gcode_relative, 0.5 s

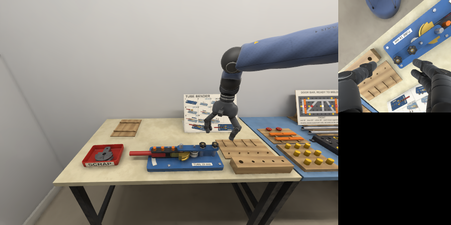R 731 -90 202, 1 0 -100, 41 91 0, 92, tips 0 -58 177, 15 56 179, -15 56 178. Base. Camera 146 20 584, 86 24 -45, 26 -97 0

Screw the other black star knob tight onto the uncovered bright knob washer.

G91 G1 X-48.4 Y-18.2 Z16.7 A0.2 B-0.2 C0.0 S95.5
M100 (base) -0.1 0.1 0.0
